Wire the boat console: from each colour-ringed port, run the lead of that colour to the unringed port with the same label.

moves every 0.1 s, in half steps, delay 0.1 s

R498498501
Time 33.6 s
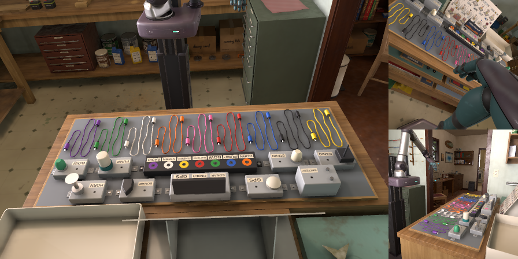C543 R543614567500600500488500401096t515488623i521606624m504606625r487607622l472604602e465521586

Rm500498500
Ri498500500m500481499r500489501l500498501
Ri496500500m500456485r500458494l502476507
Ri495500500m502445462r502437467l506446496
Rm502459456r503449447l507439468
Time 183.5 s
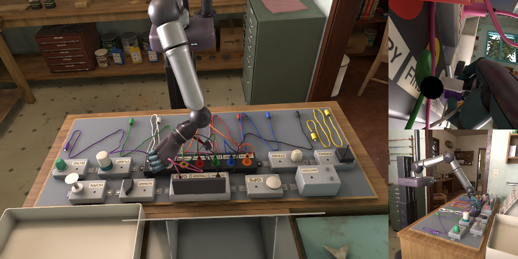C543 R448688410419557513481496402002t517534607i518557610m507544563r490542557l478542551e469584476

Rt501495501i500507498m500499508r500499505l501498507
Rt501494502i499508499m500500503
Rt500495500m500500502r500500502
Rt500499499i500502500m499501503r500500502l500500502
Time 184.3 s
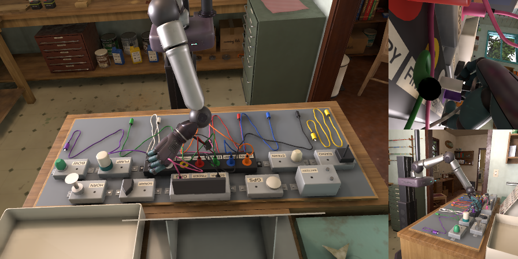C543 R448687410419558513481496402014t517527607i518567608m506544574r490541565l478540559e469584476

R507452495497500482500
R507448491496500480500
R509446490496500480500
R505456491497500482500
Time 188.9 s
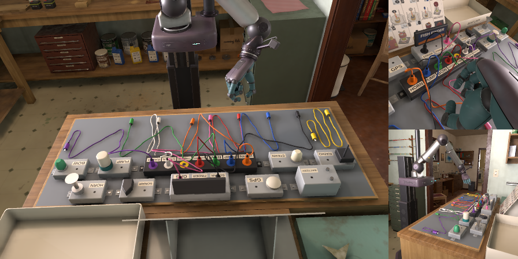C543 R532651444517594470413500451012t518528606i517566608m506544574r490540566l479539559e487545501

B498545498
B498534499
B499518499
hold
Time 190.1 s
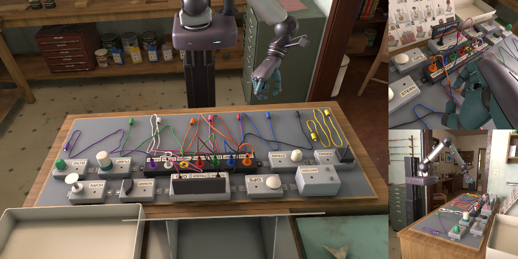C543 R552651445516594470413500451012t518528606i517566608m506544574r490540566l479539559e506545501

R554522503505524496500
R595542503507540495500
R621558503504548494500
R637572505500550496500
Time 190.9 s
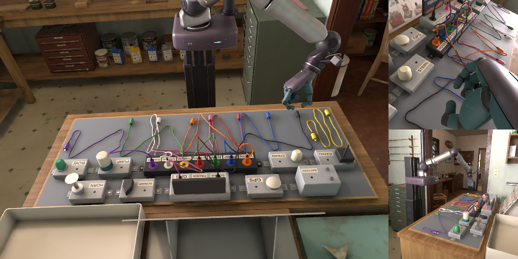C543 R581666445509594466401504487012t518528606i517566608m506544574r490540566l479539559e534571494

R594618506465522495500
R558610504472512497500
R529590503
R509556501
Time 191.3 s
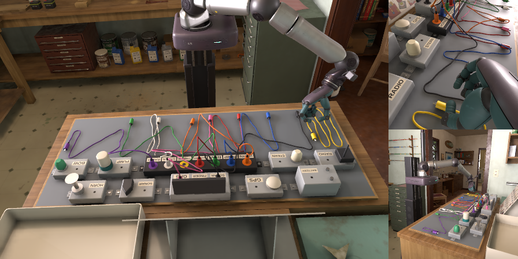C543 R598684445503587450400504500012t518528606i517566608m506544574r490540566l479539559e553595500

R500526500497500497500
R500508500
hold
hold
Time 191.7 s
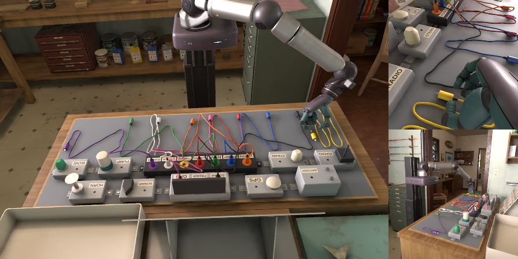C543 R599691444504585447400505501012t518528606i517566608m506544574r490540566l479539559e555602501

hold
R493506494
R491516489
R488526488
R492528492
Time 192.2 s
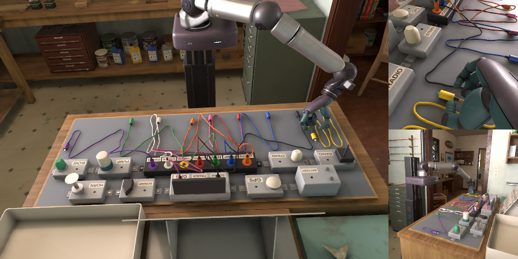C543 R599693444504585447400505501012t518528606i517566608m506544574r490540566l479539559e555603501

R494528496
R496524500
R498516501
hold
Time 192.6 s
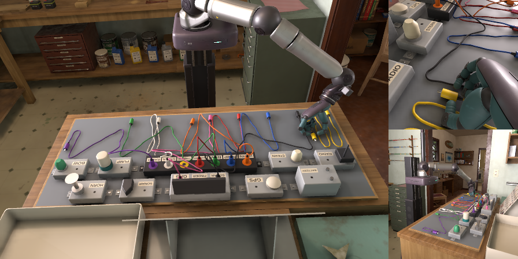C543 R598697442504585447400505501012t518528606i517566608m506544574r490540566l479539559e555608501

hold
R499502503500500500500t500505500i501495500
hold
Ri501495500
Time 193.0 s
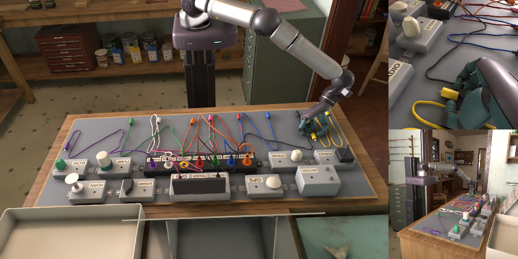C543 R598698442504585447400505501011t518529606i517566608m506544574r490540566l479539559e555609502

Ri500494500
Rt500501500
Rt500501500i501494499
R499500503t500499500i500498499
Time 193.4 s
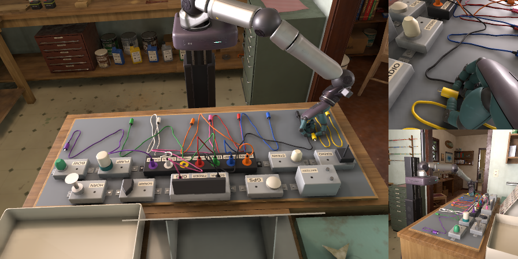C543 R598698442503585447400505501005t518533606i518561609m506544574r490540566l479539559e555609502

Rt500504498i501493496m500500499r500500499l500500499
Rt501510495i502489494m500500497r500500497l500500497
Rt502513493i503486492
Rm500500497r500500497l501501497
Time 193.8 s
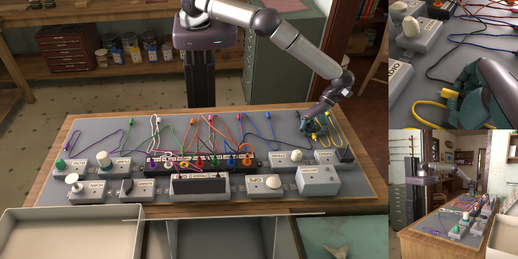C543 R598698442503585447400505501003t517533606i518558608m506544573r490540565l478539558e555609502

Rt501512494m500500497r500500497l501501498
Rm500500497l501501498
Rt501512494m500500497r500500497l500500498
Ri503486493m500500497l500500498
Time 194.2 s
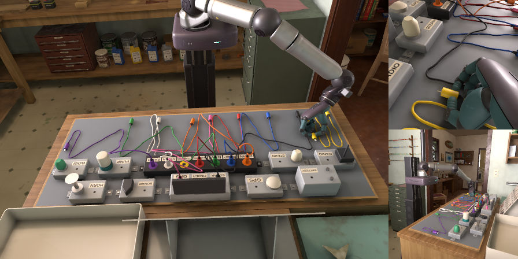C543 R598698442504585447400505501002t518534606i518558608m506544569r490540561l479541555e555609502

Rm500500497r500501497l500500498
hold
Rt501513493i503486492m500501497r500501498l500501498
hold
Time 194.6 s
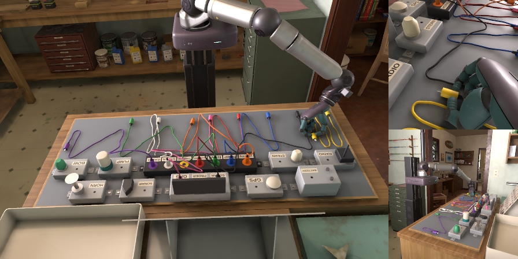C543 R598698442504585447400505501002t518534606i518558608m506544564r490541557l479541552e555609502

hold
Rr499501499
hold
R498494501
R494468501500498500500
R484436498503494503500
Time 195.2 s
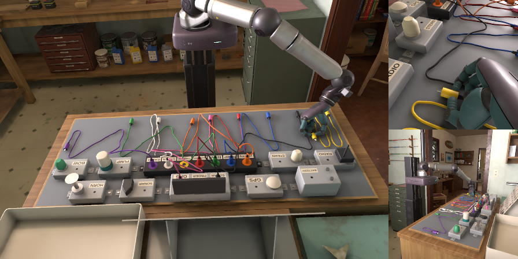C543 R598698442504585447400505501002t518534606i518558608m506545563r490542556l478542551e555609502

R459400491510484509500
R432378483520470516500
R404374473526458521500e414348461
R382380468531448528500
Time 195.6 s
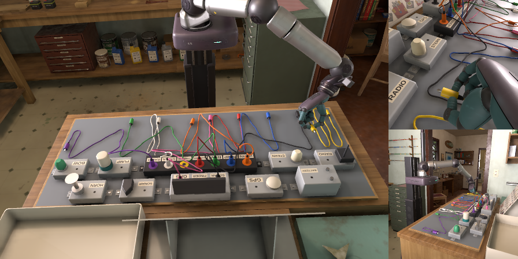C543 R592684441505588453400500491002t518534606i518558608m506545563r490542556l478542551e550595497

R367394463534446533500
R357406461535444537500
R353420460535446537500
R349428458534446540500
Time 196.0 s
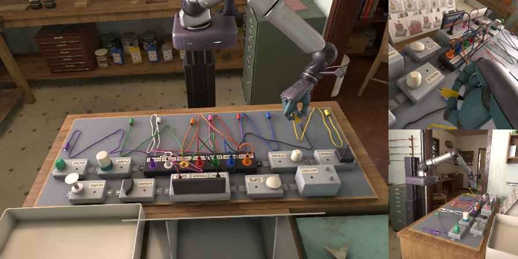C543 R572667435500596471409488461002t518534606i518558608m506545563r490542556l478542551e533572493

R348438458532448541500
R345446457531450543500
R342456456531452543500
R340462457532454545500
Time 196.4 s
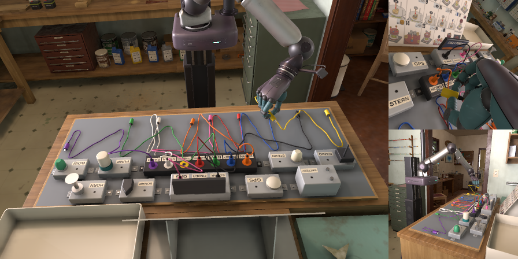C543 R547658429485598487428480434002t518534606i518558608m506545563r490542556l478542551e516559492

R340472455530456546500
R340480455531460548500
R340492455529462548500
R340502455530466550500
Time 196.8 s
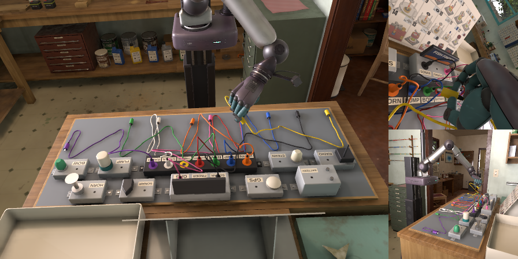C543 R521653422462593497451478416002t518534606i518558608m506545563r490542556l478542551e503553494

R340516457533468551500
R345534457533472553500
R352556459535478552500
R363580465535484551500
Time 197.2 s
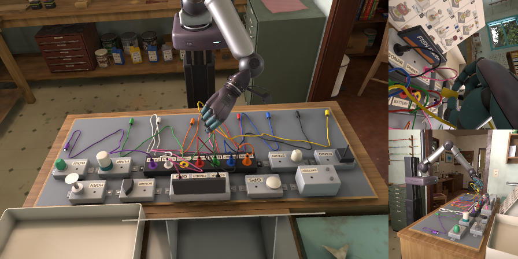C543 R495656415438578504473484405002t518534606i518558608m506545563r490542556l478542551e496554492

R388606472532490545500
R413620480526494535500
R444614491516496523500
R469590498
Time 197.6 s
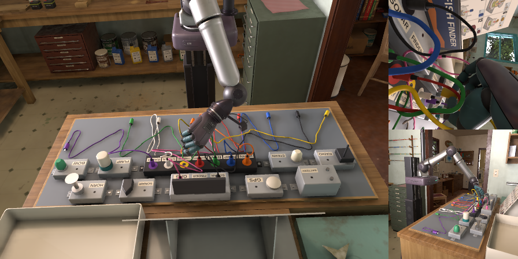C543 R477672410421560513480495402002t518534606i518558608m506545563r490542556l478542551e495569483

R486556502
hold
hold
R499502503
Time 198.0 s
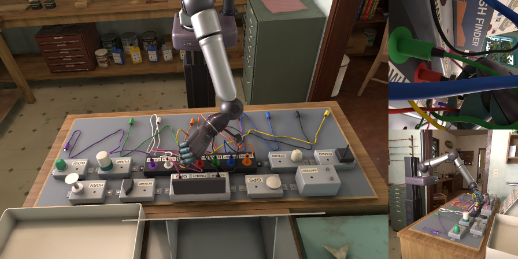C543 R474681410419557513481497402002t518534606i518558608m506545563r490542556l478542551e496578479

hold
hold
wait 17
R496504502
R496512502502500499500
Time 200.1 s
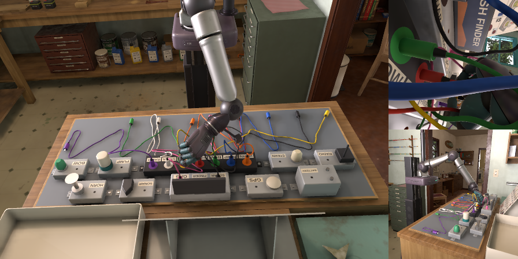C543 R474681410419557513482497402002t518534606i518558608m506545563r490542556l478542551e496579479

R496514502
R496514502
R498512501
R499510503
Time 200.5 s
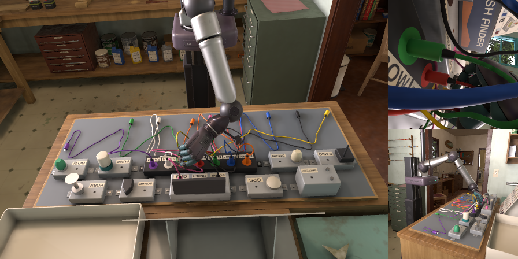C543 R474683410419557514482498402002t518534606i518558608m506545563r490542556l478542551e496580478

R501508502
hold
R504504500
R507504501
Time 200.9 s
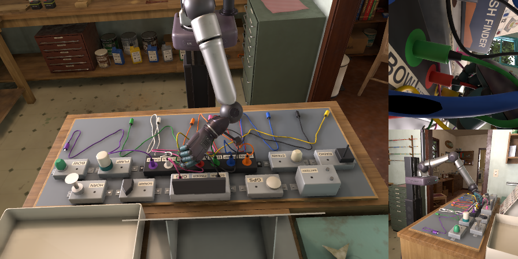C543 R474684410419557514482497402002t517534606i518558608m506545563r490542556l478542551e497581478

R507504501
R507504501
hold
hold
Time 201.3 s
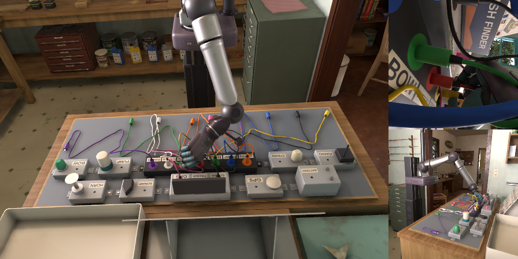C543 R475685410419557514482497402002t516534606i518558608m506545563r490542556l478542551e497582478

hold
hold
hold
Rt503516491i504483489r500501500
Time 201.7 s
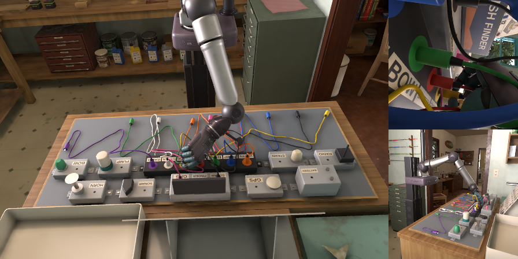C543 R475685409419557514482497402002t516534606i518558609m506545563r490542556l478542551e497582478

R498504505t504522486i505478484
R497506508t504523485i505477483
R497510508
R497514508
R499518507
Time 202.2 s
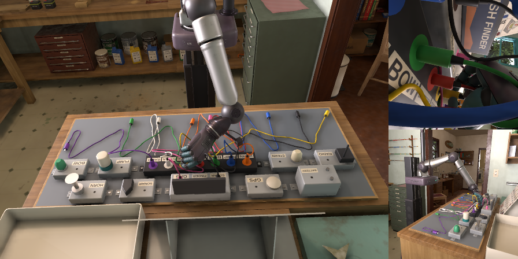C543 R475685410419557513482497402002t517535606i518558609m506545563r490543556l478542551e497582478

R499518507
R501522508
R501524508
R503524507t505523485i505476482
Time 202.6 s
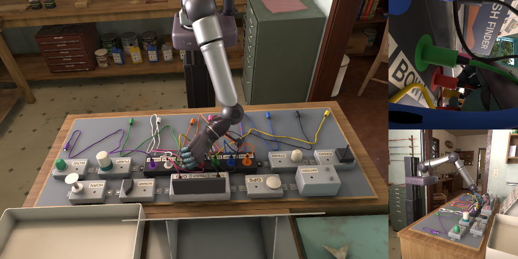C543 R475686410419557513482497402002t515535606i518559609m506545563r490543556l478542551e497583478

R501526508
R501522508
R503520507
hold
